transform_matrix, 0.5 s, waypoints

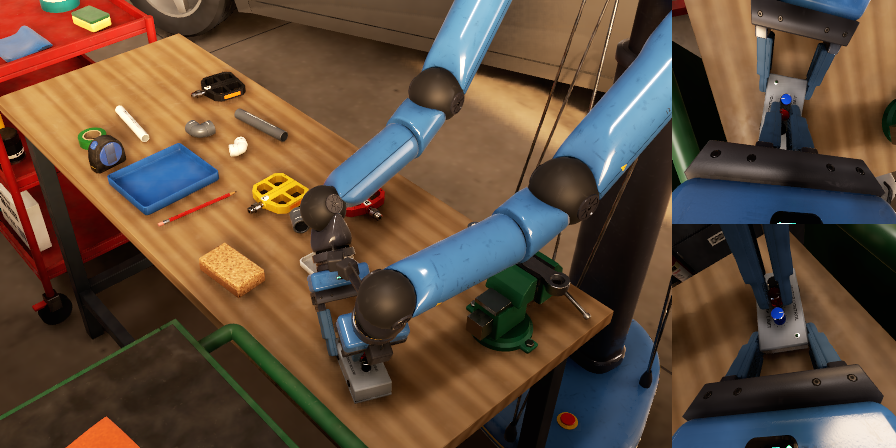R 647 119 22, 18 69 -70, 97 -24 0, 60. L 658 165 60, -11 -42 -90, -97 24 0, 14. Base. Camera 1100 856 988, -39 -67 -64, -86 51 -2
right matrix: 0.170 0.970 0.176 0.647 0.677 -0.245 0.694 0.119 0.716 0.001 -0.698 0.022; gripper: 0.060
left matrix: -0.216 -0.970 -0.111 0.658 -0.872 0.243 -0.425 0.165 0.439 0.005 -0.898 0.060; gripper: 0.014
base: 0.000 0.000 0.000

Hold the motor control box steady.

right matrix: 0.173 0.968 0.181 0.647 0.669 -0.250 0.700 0.119 0.723 0.000 -0.691 0.020; gripper: 0.050
left matrix: -0.205 -0.973 -0.102 0.658 -0.877 0.229 -0.422 0.165 0.434 0.003 -0.901 0.042; gripper: 0.000
